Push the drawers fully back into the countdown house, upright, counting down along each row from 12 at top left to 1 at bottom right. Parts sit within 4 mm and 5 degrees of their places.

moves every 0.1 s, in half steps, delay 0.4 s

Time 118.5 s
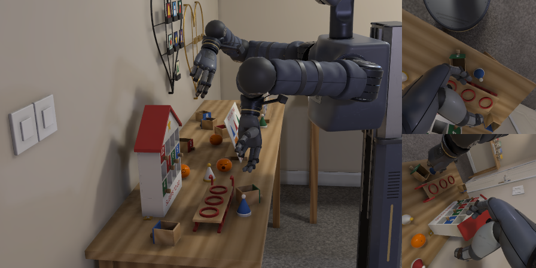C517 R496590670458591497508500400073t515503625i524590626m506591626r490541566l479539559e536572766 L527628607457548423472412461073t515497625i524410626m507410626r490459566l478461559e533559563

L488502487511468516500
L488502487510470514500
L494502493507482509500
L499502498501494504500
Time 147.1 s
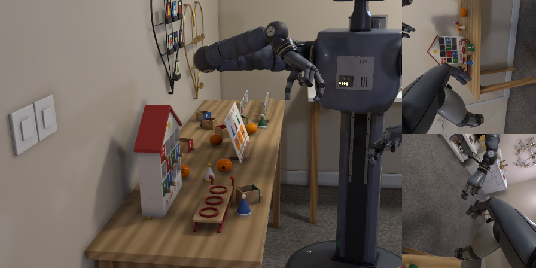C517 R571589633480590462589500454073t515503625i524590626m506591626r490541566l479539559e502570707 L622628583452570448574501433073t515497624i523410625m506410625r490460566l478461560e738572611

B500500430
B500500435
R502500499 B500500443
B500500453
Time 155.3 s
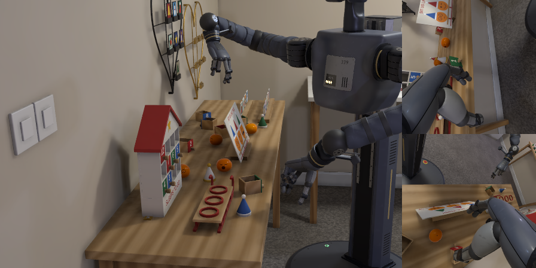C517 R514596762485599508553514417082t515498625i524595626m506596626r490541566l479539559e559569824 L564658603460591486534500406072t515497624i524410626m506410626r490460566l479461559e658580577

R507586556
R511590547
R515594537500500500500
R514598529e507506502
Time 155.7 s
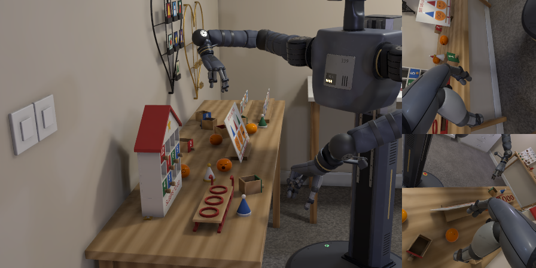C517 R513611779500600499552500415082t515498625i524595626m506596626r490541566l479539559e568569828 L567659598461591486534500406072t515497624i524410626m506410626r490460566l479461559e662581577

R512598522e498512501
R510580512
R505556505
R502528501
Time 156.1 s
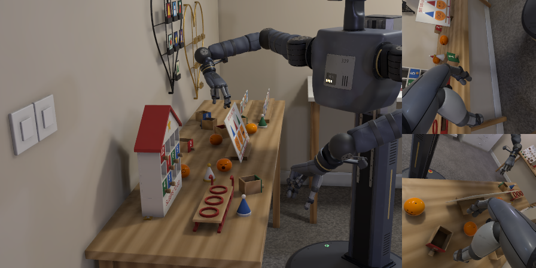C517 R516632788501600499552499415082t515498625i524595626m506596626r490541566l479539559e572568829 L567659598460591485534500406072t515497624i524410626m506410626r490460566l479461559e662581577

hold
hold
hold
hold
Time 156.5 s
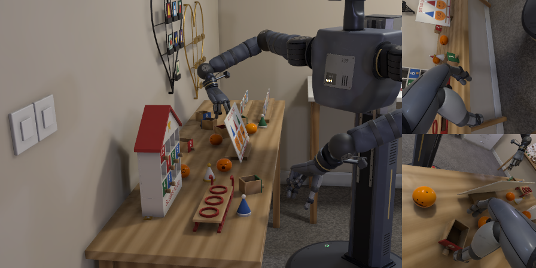C517 R517648791500600500552499415082t515498625i524595626m506596626r490541566l479539559e570570829 L566659599461591485534500406072t515497624i524410626m506410626r490460566l479461559e662581577

R500516500t500504500i500496500m500496500
R500534500
R500542500t500504500i500496500m500496500
R500538500t500504500i500496500m500496500
R500528500i500496500m500496500
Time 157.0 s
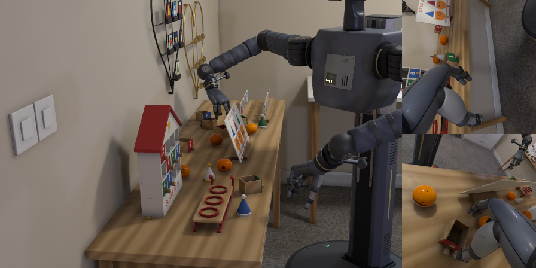C517 R517648791500600500552500415082t515498625i524595626m506596626r490541566l479539559e570570829 L566659599461591485534500406072t515497624i524410626m506410626r490460566l479461559e662581577

R500518500t500503500i500496500m500495500
Rt500503500i500496500m500495500
R500502500t500503500i500496500m500495500
Rt500504500i500496500m500495500
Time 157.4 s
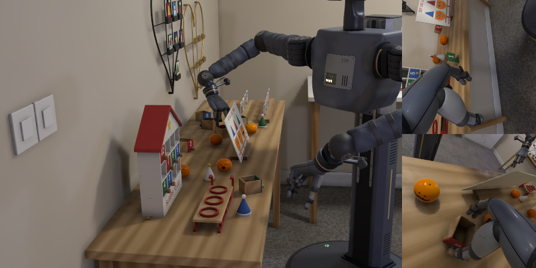C517 R517656791500600500552499415073t515503625i524590626m506591626r490541566l479539559e567571828 L566659599461591485534500406072t515497624i524410626m506410626r490460566l479461559e662581577

Ri500496500m500495500
Rt500504500i500496500m500494500
Rt500504500i500495500m500494500
Rt500499500i500495500m500500499
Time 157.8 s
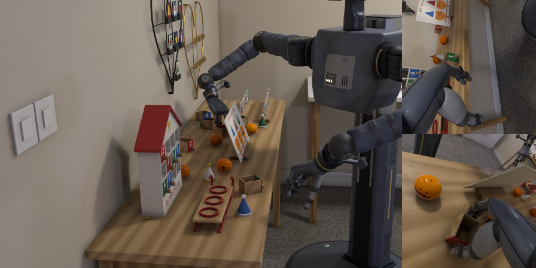C517 R517658791500600500552500415065t515506625i524586626m506586626r490541566l479539559e566571827 L566659599461591485534500406072t515497624i524410626m506410626r490460566l479461559e662581577

Rt500502500i500499500m500498499
R499496498t500510499i499497499m500495498r500500498l500500499
R498480494500502500500t501518498i499495499m500492498r500500497l501500497
R494462487500506500500t501519498i499493499m500491498
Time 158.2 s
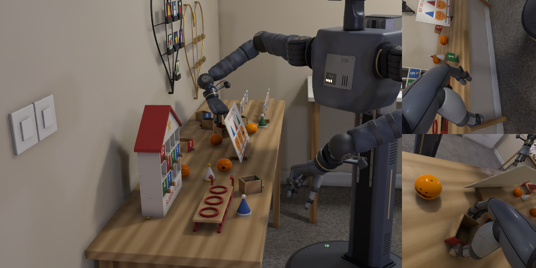C517 R517658791500600500552500415057t515508625i524581626m506580626r490541566l479539559e566571827 L566659599461591485534500406072t515497624i524410626m506410626r490460566l479461559e662581577

R486446473500518500500t501519498i499491499m500489498r500500497
R477438454500530500500r500500497l501500498
R471438440500536500500l500500498
R464444429500538500500i500491499r500500497l500500498
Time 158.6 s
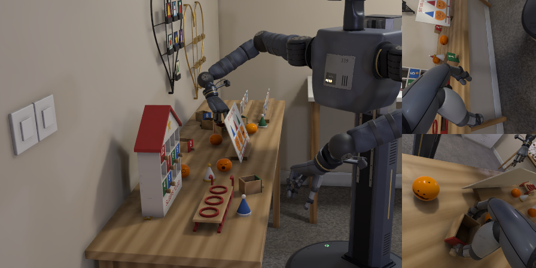C517 R517655790500600500551500414055t515510624i524580625m506580625r490541564l479539557e566571827 L566659599461591485534499406072t515497624i524410626m506410626r490460566l479461559e662581577

R460454422500536500500r500500497l500500498
R458462416500534500500
R456470410500534500500r500501497l500501498
R454478409500534500500
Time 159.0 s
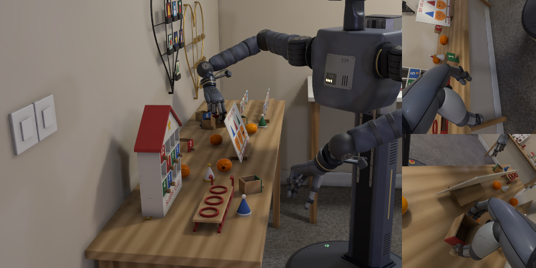C517 R512642779500600500531500405055t515510624i523580625m506579625r490540561l479539555e569569828 L566659599461591485534500406072t515497624i524410626m506410626r490460566l479461559e662581577

R453486405498534501500
R453494405498534501500
R453506405500534500500t500519498r499501499l500501499
R453514407500534500500
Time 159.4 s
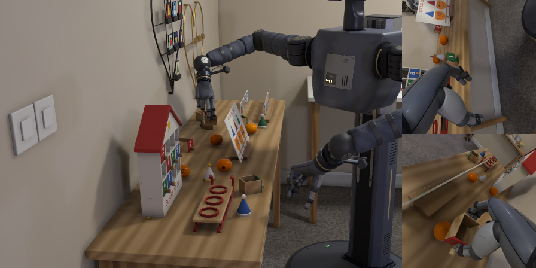C517 R502635760500600500505500400055t515510624i524580625m506579625r490541558l479540553e563569826 L566659599461591485534499406072t515497624i524410626m506410626r490460566l479461559e662581577

R454524409499534502500
R455532413501536502500
R459540418501536502500
R463548425501536502500
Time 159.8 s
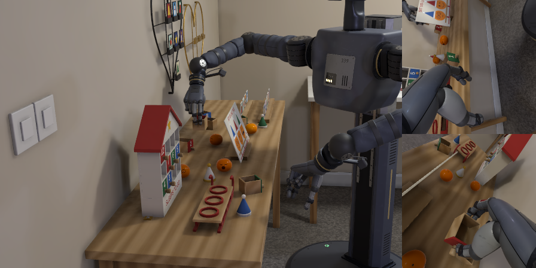C517 R492634740501600500480500402055t515510624i524580625m506579625r490542557l478541551e550571819 L566659599461591485534499406072t515497624i524410626m506410626r490460566l479461559e662581577

R467556434500538500500
R472560445500536500500e456520446
R480558464501526502500
R486550479501514502500
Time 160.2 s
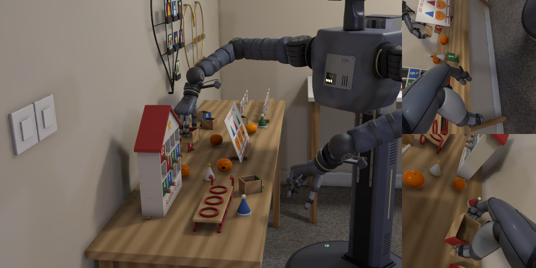C517 R483640723500600500458500409055t515510624i524580625m506579625r490542556l478541551e536575809 L566659599461591485534499406072t515497624i524410626m506410626r490460566l479461559e662581577

R493538491501508502500
R495522495
R498510499
hold
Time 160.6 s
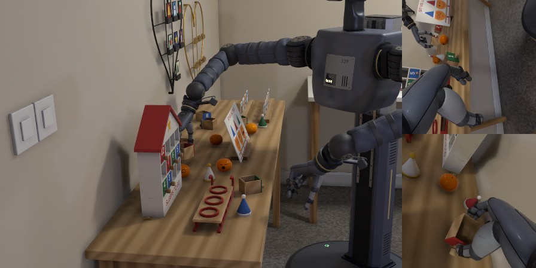C517 R477654710501600500437500423055t515510624i524580625m506579625r490542556l478541551e527579797 L566659598461591485534500406072t515497624i524410626m506410626r490460566l479461559e662581577

hold
hold
Rt500509500i499496500m500494499
Rt499500500i500499500m500499500
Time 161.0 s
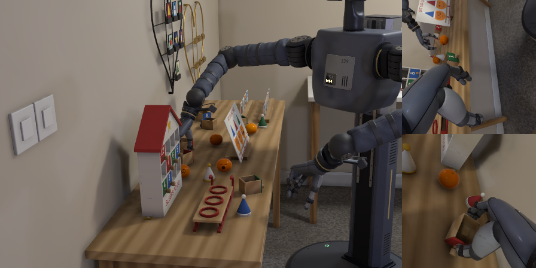C517 R476658709500600500435500424055t515510624i524580625m506579625r490542556l478541551e525582795 L566659598461591485534500406072t515497624i524410626m506410626r490460566l479461559e662581577

Rt500499500i500502500m500502500
Rt500498500i500503500m500503500
Rt500497500i500504500m500504500
Rt500493500i500509500m500509500r500499502l500499501
Rt500490500i500513500m500513500r500497503l501497503
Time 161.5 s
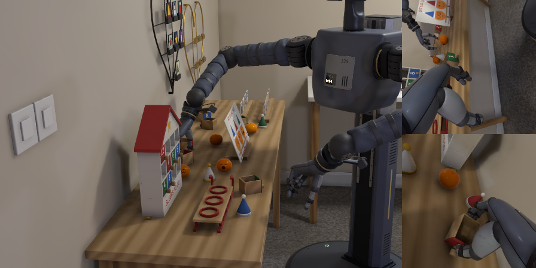C517 R476658709500600500435500424057t515508624i524580625m506580625r490542556l478541551e525582795 L566659598461591485534500406072t515497624i524410626m506410626r490460566l479461559e662581577

Rt500493500r500499506l501498505
Rl500499503
Rr500500503l500500502
Rr500500502l500500502
R500498500r500500502
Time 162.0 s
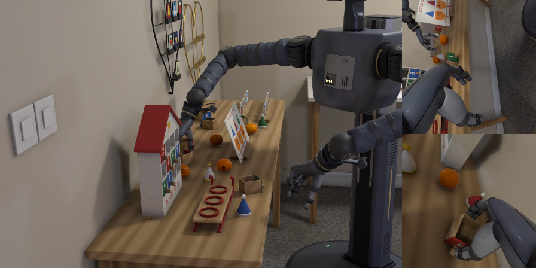C517 R476658709500600500435500424073t515501624i524590625m506589625r490541558l478540552e525582795 L566659599461591485534500406072t515497624i524410626m506410626r490460566l479461559e662581577

Rr500500502
R500498500r500500502l501500502
R500490500r500500502
R500478500
R500464500l500500501
R501450502
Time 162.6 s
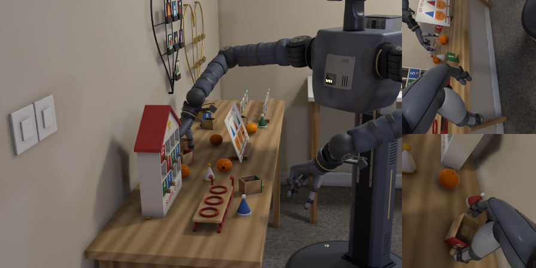C517 R476658709500600500435500424083t515498624i524595625m506595625r490540564l478539557e525582795 L566659599461591485534500406072t515497624i524410626m506410626r490460566l479461559e662581577

R501456502
R500478500
hold
hold
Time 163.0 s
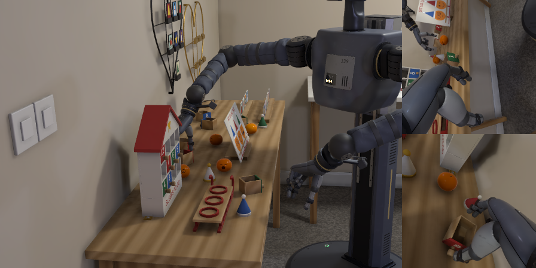C517 R476654709500600500435500424083t515498624i524595625m506595625r490540566l479539559e526581796 L566659598461591485534500406072t515497624i524410626m506410626r490460566l479461559e662581577

R500500500
R502490499500496500500t500505500i500495500m500495500
R502474499501492504500
R502466501504484507500
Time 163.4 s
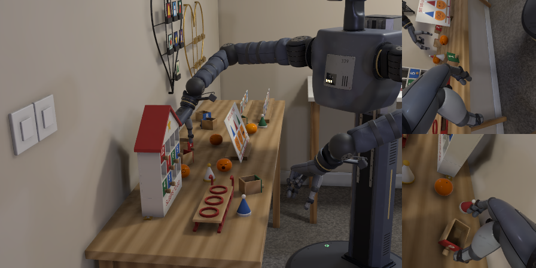C517 R476648709500600500435500424083t515498624i524595625m506595625r490540566l478539559e527579797 L566659598461591485534500406072t515497624i524410626m506410626r490460566l479461559e662581577

R502470501507474510500t500504500i500498500m500498500
R504480499508468512500t500501500
R504486501508468512500
R504488501508468512500
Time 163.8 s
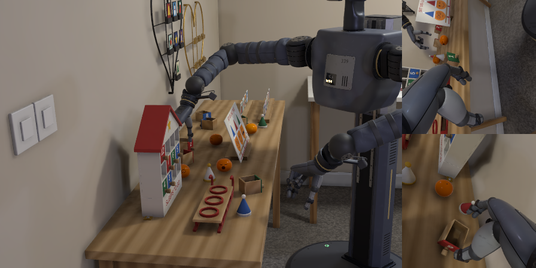C517 R476645709499600500437499422075t515501624i524592625m506592625r490540566l478539559e527578797 L566659598461591485534500406072t515497624i524410626m506410626r490460566l479461559e662581577

R505490503506468513500
R505494503504468513500
R505496505504468513500
R505496505504468515500
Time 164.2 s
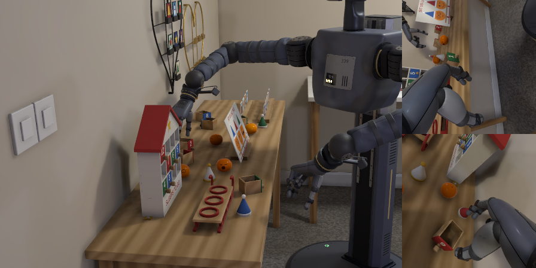C517 R477640709489599504455499411071t515504624i524590625m506590625r490540566l478539559e528577799 L566659598461591485534500406072t515497624i524410626m506410626r490460566l479461559e662581577

R505498505502468516500
R505500505502468514500
R505502505500468515500
R504502505500468515500
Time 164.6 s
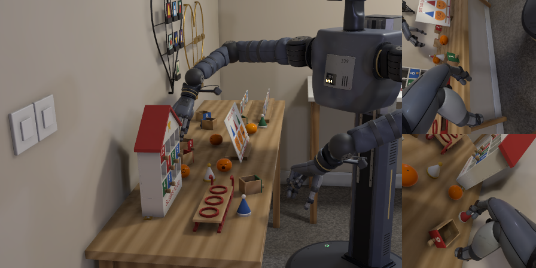C517 R477639710478597504478499402071t515504624i524590625m506590625r490540566l478539559e529577800 L566659598461591485534500406072t515497624i524410626m506410626r490460566l479461559e662581577

R504502507498468515500
R504504507498468515500
R504506507498468515500
R504506505496468516500
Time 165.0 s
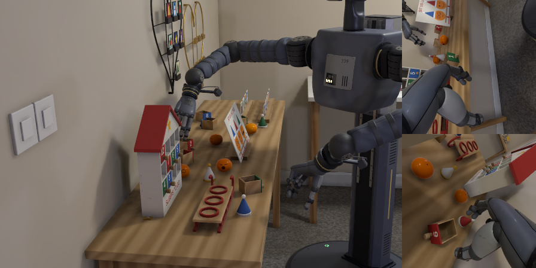C517 R478638711466594499503499400071t515504624i524590625m506590625r490540566l478539559e530577802 L566659598461591485534500406072t515497624i524410626m506410626r490460566l479461559e662581577

R505508505494466514500
R504510507494466514500
R502512508494468514500
R502514508493468512500
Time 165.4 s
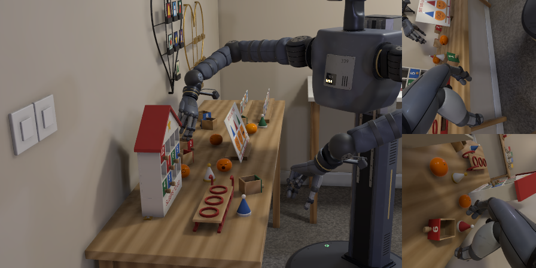C517 R478639711458590490524500403071t515504624i524590625m506590625r490540566l478539559e532577804 L566659599461591485534500406072t515497624i524410626m506410626r490460566l479461559e662581577

R502514506493468512500e498500499
R501516504491466513500
R501518504491466513500
R501526504491472511500
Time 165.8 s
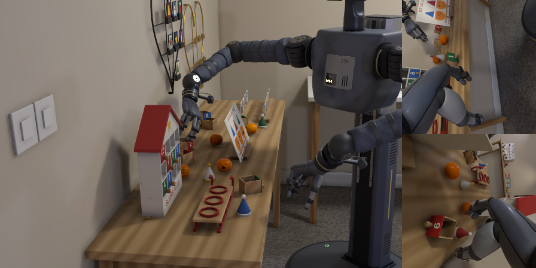C517 R479641712453584473550499413071t515504624i524590625m506590625r490540566l478539559e533578805 L566659599461591485534500406072t515497624i524410626m506410626r490460566l479461559e662581577

R501530504493480506500
R501526502497490503500
R500514500
hold
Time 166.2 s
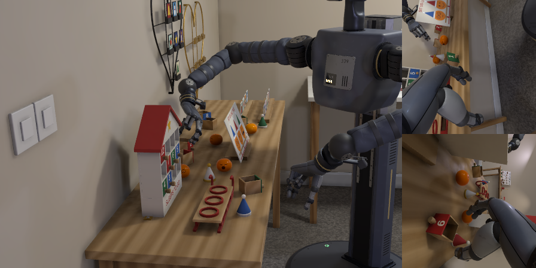C517 R479644713454578458567500426071t515504624i524590625m506590625r490540566l478539559e532579804 L566659598461591485534500406072t515497624i524410626m506410626r490460566l479461559e662581577

hold
R500516500t500504500i500495500m500496500
R499534498m500495500
R501542498500498500500t500504500i500495500m500495500
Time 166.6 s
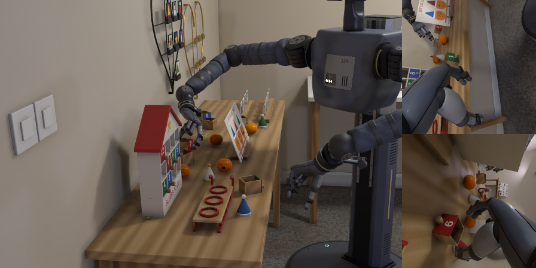C517 R480649713457574449576499435071t515504624i524590625m506590625r490540566l478539559e531581803 L566659599461591485534500406072t515497624i524410626m506410626r490460566l479461559e662581577

R501538498t500504500i500495500m500495500
R500528500t500504500i500495500m500495500
R501518502t500504500i500495500m500495500
R500508500t500504500i500495500m500495500
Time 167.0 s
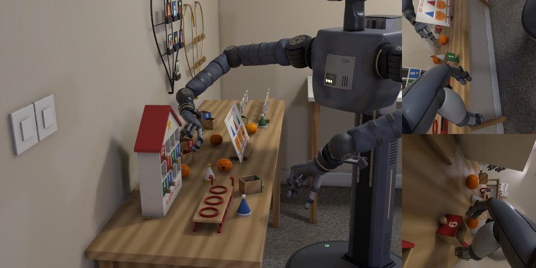C517 R480653713456574449576500435065t515506624i524586625m506587625r490540566l478539559e531583802 L567659599460591485534500406072t515497624i524410626m506410626r490460566l479461559e662581577

R502504499t500504500i500495500m500495500
Rt500504500i500495500m500495500
Rt500504500i500495500m500495500
R500498500t501500500i499500500m500499500
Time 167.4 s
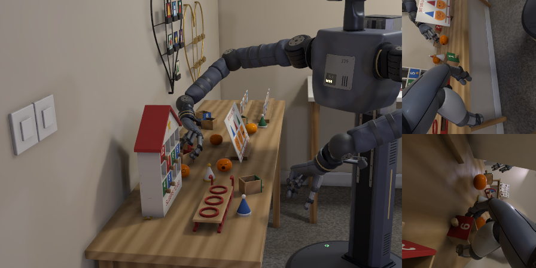C517 R480659713457574449576500435055t515510624i524581625m506581625r490540566l478539559e530586800 L566659598461591485534500406072t515497624i524410626m506410626r490460566l479461559e662581577

Rt501507499i500498499m500498499r500500499
Rt501514498i499495499m500495498r500500497l501501498
R500500500t501519497i499492499m500492498
R500496500t500517498i499491499m500492498r500500497l501501497
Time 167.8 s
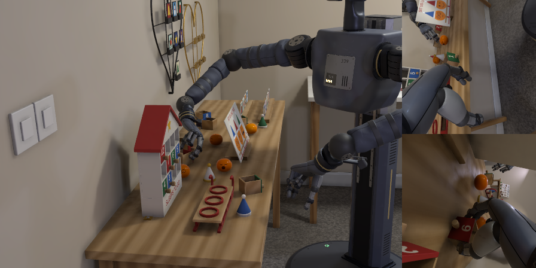C517 R480660713457574449576500435048t515513625i524575625m506576626r490540566l478539559e530586800 L566659598461591485534500406072t515497624i524410626m506410626r490460566l479461559e662581577

R503482497500502500500t500517498i499490499m500490498r500500497
R508460492500504500500l500500498
R517432481498510501500r500500497l500500498
R528412467499518502500t501518497l500500498
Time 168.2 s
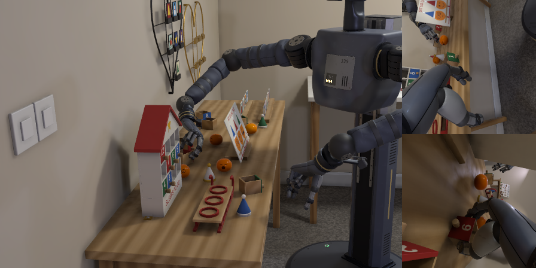C517 R480660713457574449576500435046t515515624i523576625m506576625r490540563l479540557e530586800 L566659598461591485534500406072t515497624i524410626m506410626r490460566l479461559e662581577

R537406454499524502500
R539410448499526502500t501519497m499492498r500501497l500501498
R538418444496524501500
R538428442496522501500
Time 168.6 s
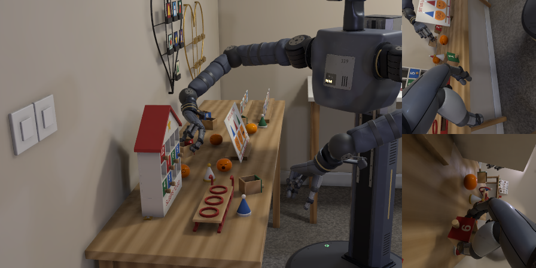C517 R482649710454574451572500431045t515514624i523575625m507575625r490540560l479540555e531582802 L566659599461591485534500406072t515497624i524410626m506410626r490460566l479461559e662581577

R537440438498522501500r500501498l500501498
R536448434498524501500
R534454428499524502500
R532460421499526502500r499502499
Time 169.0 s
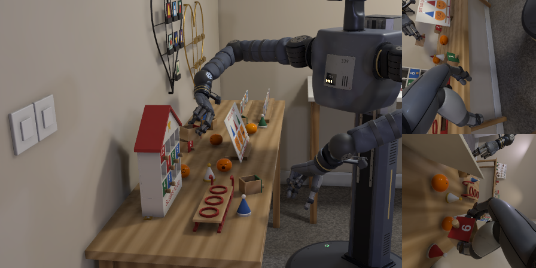C517 R490630698444572459559500419045t515515624i523575625m506575625r490541557l478541553e534577806 L566659598461591485534500406072t515497624i524410626m506410626r490460566l479461559e662581577

R529468411499530502500
R525476404499534502500e440516388
R517488398497534505500e446522366
R509498398497536505500
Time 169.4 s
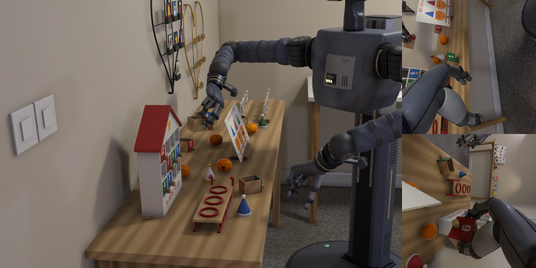C517 R498619684437571469544500410045t515515624i523575625m506575625r490542556l478542551e528577799 L566659599461591485534499406072t515497624i524410626m506410626r490460566l479461559e662581577

R499510405497536505500
R487516414499538504500
R474518428501538504500
R463516442499536504500
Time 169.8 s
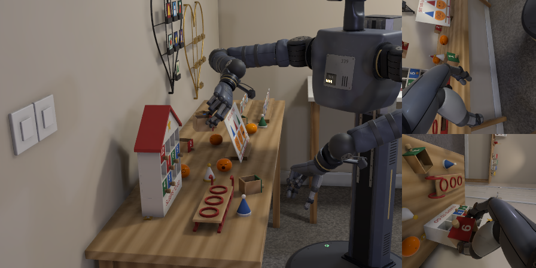C517 R502615663429569485521500402045t515515624i523575625m506575625r489543555l478542551e516581776 L566659598461591485534499406072t515497624i524410626m506410626r490460566l479461559e662581577

R456512462499528504500t500518497
R455508481501516502500e503494466
R469504494501506502500e499490490
R488502501e500500500
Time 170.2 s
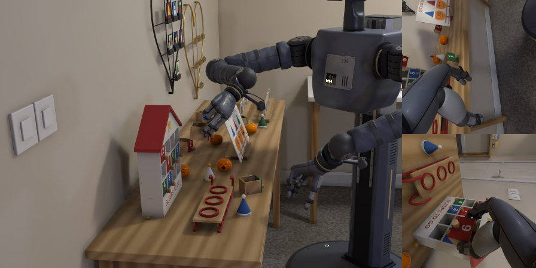C517 R499617646426567505493500400045t515515624i523575625m506575625r489543555l478542551e513587747 L566659598461591485534499406072t515497624i524410626m506410626r490460566l479461559e662581577

R499502502500500500500
hold
hold
R494502500
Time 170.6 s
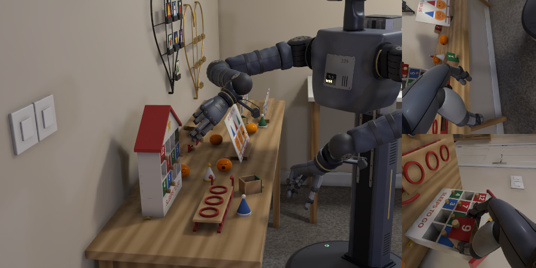C517 R491619642426566513482499402045t514515624i523575625m506575625r489543555l478542551e513587738 L566659599461591485534499406072t515497624i524410626m506410626r490460566l479461559e662581577

R487502499501502502500
R482506501500502500500
R480508503
R477500506500500492500
R476492504498500484500
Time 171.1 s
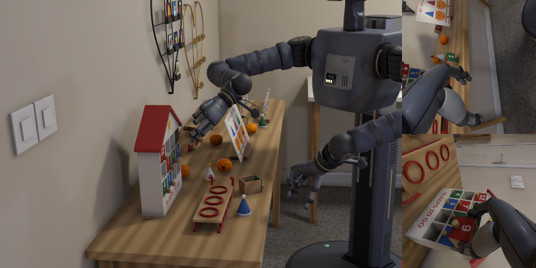C517 R491619642426566513482499402045t514515624i523575625m506575625r489543555l478542551e514588738 L566659598461591485534500406072t515497624i524410626m506410626r490460566l479461559e662581577

R476488504496500485500
R478492504497500488500
R487496504
R496498501499500498500
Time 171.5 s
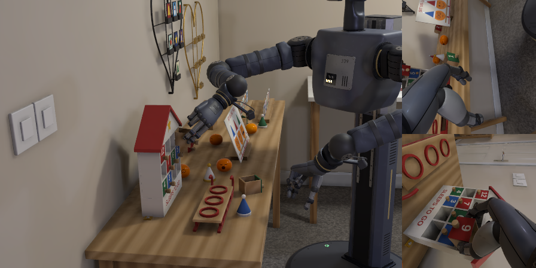C517 R487620642426566514481500402045t514515624i523575625m506575625r489543555l478542551e513588739 L566659598461591485534500406072t515497624i524410626m506410626r490460566l479461559e662581577

hold
hold
R498500501t500515498i500493499m500493498
Rt500506500i500497500m500497500
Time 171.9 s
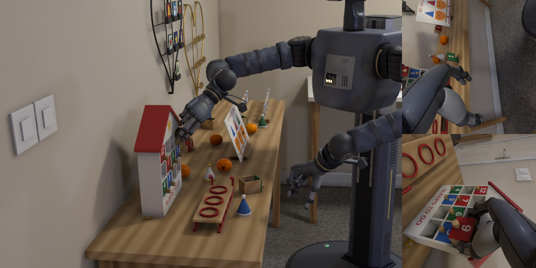C517 R482619643434574513481500402045t514515624i523575625m506575625r489543555l478542551e513586741 L566659598461591485534500406072t515497624i524410626m506410626r490460566l479461559e662581577

Rt500499500i500501500m500501500
R502500501t500498500i500502500m500502500
R504500501t500497500i500503500m500503500
R510500499t500496500i500504500m500504500
